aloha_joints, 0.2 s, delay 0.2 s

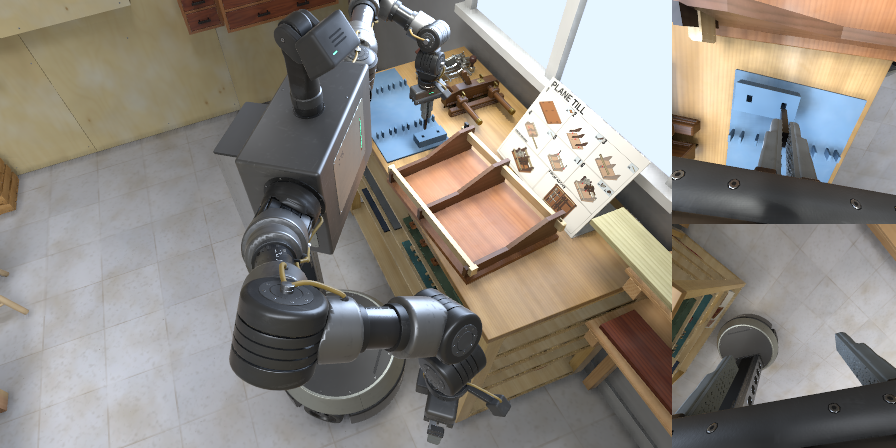R joints -28 133 17 121 -54 22 145, 418 -438 341, 0 0 -100, 0 -100 0, 110. L joints 80 105 -104 123 -68 -11 53, 211 574 145, 1 0 -100, -80 -61 -1, 7. Torso joints 891. Base. Camera 393 -713 1216, -25 56 -79, 95 30 -9
[1.393, 1.825, -1.818, 2.148, -1.186, -0.189, 0.932, 0.06, -0.497, 2.323, 0.291, 2.109, -0.947, 0.386, 2.537, 1.00, 0.891, 0.000, 0.000, 0.000]

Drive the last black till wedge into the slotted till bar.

[1.416, 1.623, -1.652, 2.225, -1.390, -0.137, 1.254, 0.00, -0.497, 2.322, 0.290, 2.107, -0.947, 0.387, 2.535, 1.00, 0.891, 0.000, 0.000, 0.000]
